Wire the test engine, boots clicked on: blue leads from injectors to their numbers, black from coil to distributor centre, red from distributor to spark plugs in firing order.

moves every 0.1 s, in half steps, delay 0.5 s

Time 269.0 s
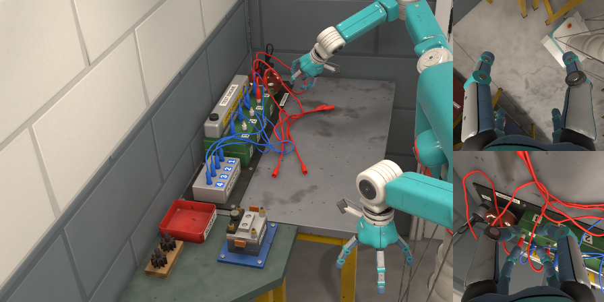C534 R541724697456580540422488439039t500474623i526500623m500527623r474500623e631664699 L557720471500600500504500600126t500573623i573500623m500427623r427500623e604654418

R518506514469568506500
R519504515471570505500
R519506518472572503500
R519508518474572502500
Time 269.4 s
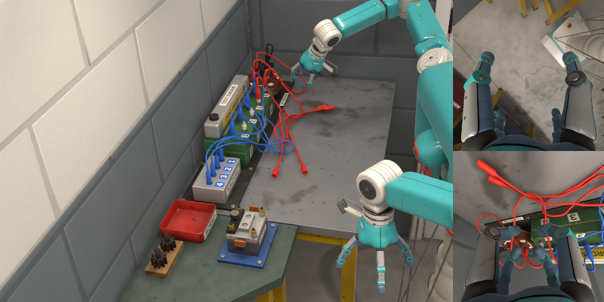C534 R545726701467589533406469489039t500474623i526500623m500527623r474500623e632664699 L557720471500600500504500600126t500573623i573500623m500427623r427500623e604654418

R519510515477572500500
R521510517480572497500
R521512517482572496500
R522514519484574495500
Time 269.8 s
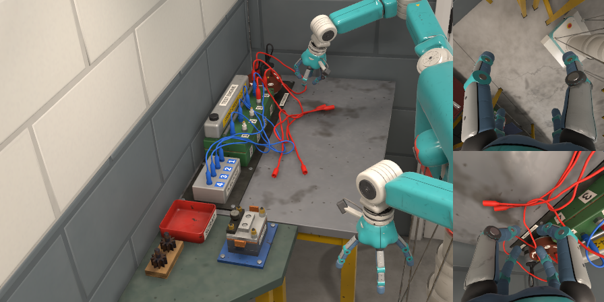C534 R549727704479594525416469544039t500474623i526500623m500527623r474500623e631664699 L557720471500600500504500600126t500573623i573500623m500427623r427500623e604654418

R522520519487574492500
R519524518490570493500
R515528514494564492500e483508501
R513532510496556491500
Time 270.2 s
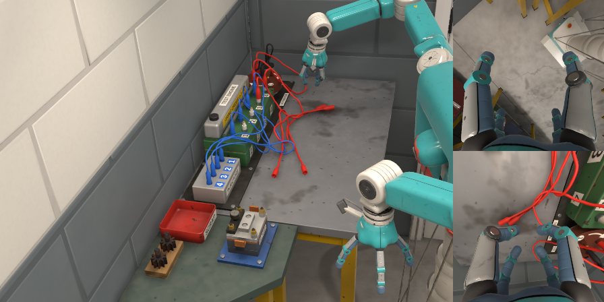C534 R553730708491598517452481586039t500474623i526500623m500527623r474500623e630665700 L557720471500600500504500600126t500573623i573500623m500427623r427500623e604654418

R506526505496540495500
R505520504499526496500
R501508502499512498500
hold
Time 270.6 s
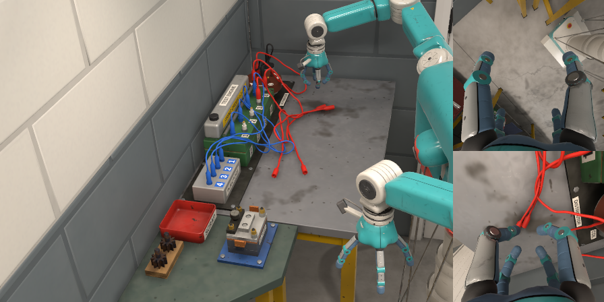C534 R558735711503600509503491600039t500474623i526500623m500527623r474500623e628667700 L557720471500600500504500600126t500573623i573500623m500427623r427500623e604654418

R502498499500500500500
hold
hold
R509506508
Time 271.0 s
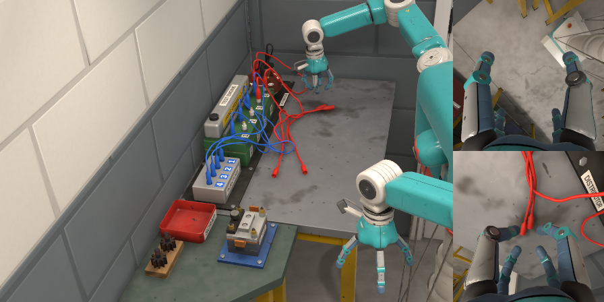C534 R559741712509599505530493595039t500474623i526500623m500527623r474500623e624670700 L557720471500600500504500600126t500573623i573500623m500427623r427500623e604654418

R517516519
R534530535498504504500
R544544545497506510500
R546552548497508512500
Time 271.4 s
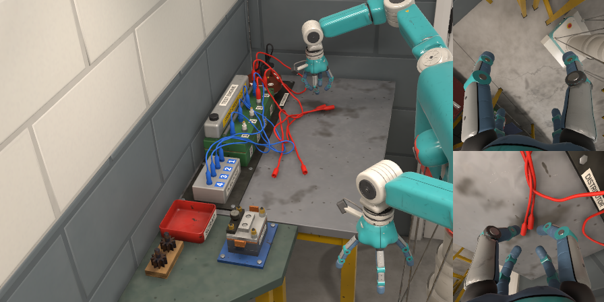C534 R559741712509599504530493595039t500474623i526500623m500527623r474500623e624670700 L557720471500600500504500600126t500573623i573500623m500427623r427500623e604654418

R544550545496508511500
R531540534496506508500
R517532519496504505500
R508528507
